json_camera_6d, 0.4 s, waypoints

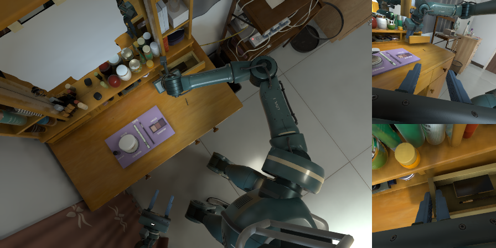R -95 -197 1071, -26 -30 92, 85 -53 7, 9. L -83 274 963, 35 -92 20, 94 35 -3, 50. Base. Camera 1097, 1 -10 -99
{"right": {"position": [-0.095, -0.197, 1.071], "rotation": [-0.465, -0.797, -0.387, 0.848, -0.526, 0.065], "gripper": 0.009}, "left": {"position": [-0.083, 0.274, 0.963], "rotation": [0.039, -0.201, -0.979, 0.937, 0.348, -0.034], "gripper": 0.050}, "base": [0.000, 0.000, 0.000]}

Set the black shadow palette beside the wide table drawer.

{"right": {"position": [-0.091, -0.189, 1.080], "rotation": [-0.418, -0.738, -0.530, 0.847, -0.527, 0.067], "gripper": 0.024}, "left": {"position": [-0.083, 0.273, 0.963], "rotation": [0.038, -0.200, -0.979, 0.937, 0.348, -0.034], "gripper": 0.050}, "base": [0.000, 0.000, 0.000]}
